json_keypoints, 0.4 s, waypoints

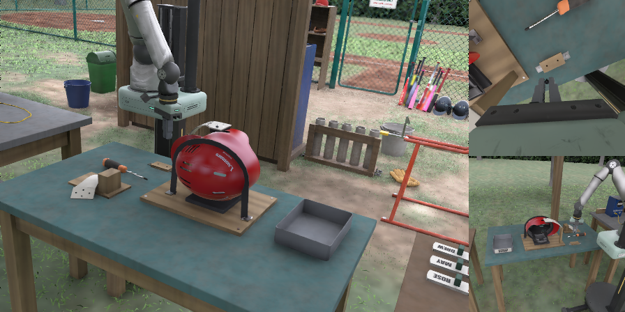R 297 307 136, -1 0 -100, -36 -93 0, 8. Base. Camera 1489 1198 656, -83 -43 -37, -49 87 8
{"arm": {"points": [298.1, 306.5, 256.2, 302.3, 320.1, 136.2, 292.2, 294.1, 136.2]}, "base": [0.0, 0.0, 0.000]}

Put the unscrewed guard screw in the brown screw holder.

{"arm": {"points": [296.1, 306.4, 171.3, 302.8, 314.8, 51.3, 289.3, 299.8, 51.2]}, "base": [0.0, -0.2, 0.000]}
